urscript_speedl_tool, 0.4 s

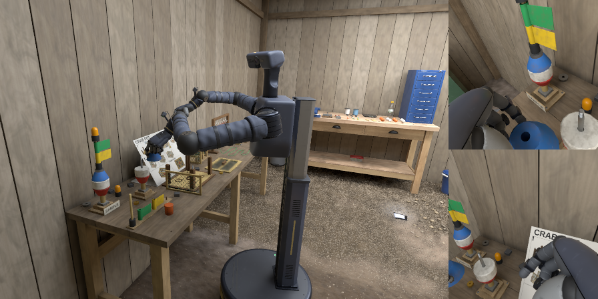R -252 294 1482, -11 77 -63, -99 0 17, 22, tips 15 21 125, 15 73 126, 6 44 74, -10 40 66, -22 39 60. L -343 413 1261, -25 94 23, 68 0 73, 34, tips 15 -13 124, 16 -78 125, 6 -45 62, -10 -42 56, -22 -42 51. Base. Camera 1428, 1 29 96, 100 -2 0

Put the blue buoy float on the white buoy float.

speedl(in_tool([0.000, 0.000, 0.000, 0.00, 0.00, 0.00]), a=5) # right
rq_move(197) # right
set_thumb([0.000, 0.000, 0.000]) # right
set_index([0.000, 0.000, 0.000]) # right
set_middle([0.000, 0.000, 0.000]) # right
set_ring([0.000, 0.000, 0.000]) # right
set_little([0.000, 0.000, 0.000]) # right
speedl(in_tool([0.084, -0.038, -0.002, 0.02, 0.01, -0.03]), a=5) # left
rq_move(206) # left
set_thumb([0.000, 0.000, 0.000]) # left
set_index([0.000, 0.000, 0.000]) # left
set_middle([0.000, 0.000, 0.000]) # left
set_ring([0.000, 0.000, 0.000]) # left
set_little([0.000, 0.000, 0.000]) # left
set_base([0.000, 0.000, 0.000])
